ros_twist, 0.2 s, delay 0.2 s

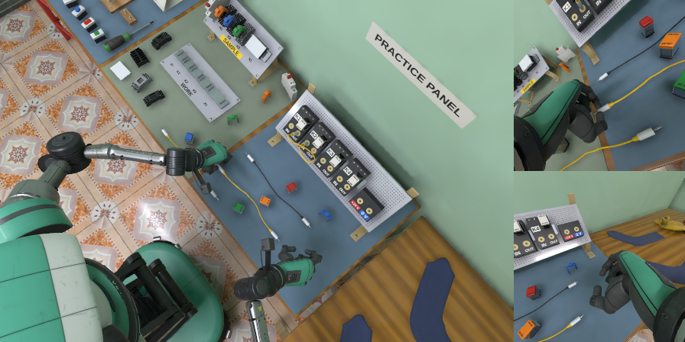R 534 -207 120, 45 35 -82, 63 -78 1, 11, tips 18 28 106, 18 66 108, 7 44 74, -10 40 66, -22 39 60. L 528 148 23, 0 -1 -100, -100 2 0, 0, tips 18 -34 106, 19 -54 108, 7 -45 63, -10 -41 57, -21 -40 52. Base. Camera 382 -212 1125, 19 23 -95, 77 -64 0

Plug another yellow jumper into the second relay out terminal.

right_twist: {linear: {x: 0.000, y: 0.000, z: 0.000}, angular: {x: 0.00, y: 0.00, z: 0.00}}
right_gripper: {position: 0.012}
right_thumb: {thumb_x: 0.000, thumb_y: 0.000, thumb_z: 0.000}
right_index: {index_x: 0.000, index_y: 0.000, index_z: 0.000}
right_middle: {middle_x: 0.000, middle_y: 0.000, middle_z: 0.000}
right_ring: {ring_x: 0.000, ring_y: 0.000, ring_z: 0.000}
right_little: {little_x: 0.000, little_y: 0.000, little_z: 0.000}
left_twist: {linear: {x: -0.004, y: -0.111, z: 0.199}, angular: {x: -0.29, y: 0.03, z: 0.00}}
left_gripper: {position: 0.000}
left_thumb: {thumb_x: 0.000, thumb_y: 0.000, thumb_z: 0.000}
left_index: {index_x: 0.000, index_y: 0.000, index_z: 0.000}
left_middle: {middle_x: 0.000, middle_y: 0.000, middle_z: 0.000}
left_ring: {ring_x: 0.000, ring_y: 0.000, ring_z: 0.000}
left_little: {little_x: 0.000, little_y: 0.000, little_z: 0.000}
cmd_vel: {linear: {x: 0.000, y: 0.000}, angular: {z: 0.00}}
